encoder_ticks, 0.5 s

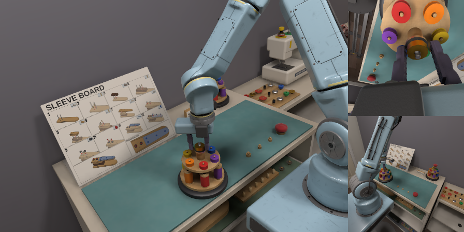R joints 15 29 58 133 -55 46 -69, 362 182 152, 1 -2 -100, 74 68 -1, 35. Torso joints 505. Camera -135 595 645, 72 -47 -51, -60 -79 -12
2215,2382,2707,3559,1425,2569,1262,35,505

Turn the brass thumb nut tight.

2204,2381,2696,3553,1438,2572,1317,0,505
